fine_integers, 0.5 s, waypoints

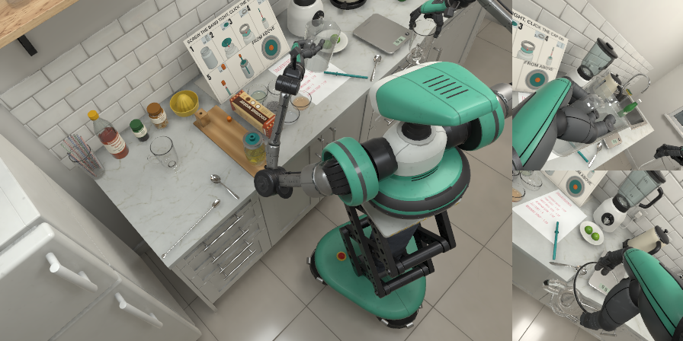R 430 -337 1176, 1 1 -100, 91 42 1, 74, tips 13 4 124, 23 93 126, 7 92 125, -10 43 56, -22 42 50. L 480 57 1259, 13 -97 -20, -99 -14 1, 0, tips 31 -39 122, 22 -33 77, 6 -37 80, -8 -34 74, -60 -89 95. Base. Camera -445 562 2229, 51 -11 -85, -40 -91 -12
43030,-33660,117561,16900,26478,160,7350,1324,403,12424,2323,9307,12607,672,9200,12539,-997,4323,5567,-2196,4201,5044,47999,5672,125894,14657,-12674,11903,0,3121,-3900,12176,2213,-3282,7725,576,-3697,7951,-812,-3396,7353,-5972,-8907,9483,0,0,0

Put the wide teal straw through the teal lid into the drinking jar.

42869,-33371,117749,16849,26463,112,5869,1645,4106,11914,2204,7636,12698,633,7589,12343,-1008,4344,5553,-2140,4162,5058,47853,5945,125961,14621,-12673,11940,0,3009,-4902,11877,1859,-2724,7270,576,-3276,7363,-942,-3039,7274,-6217,-9136,9377,-401,12731,2327
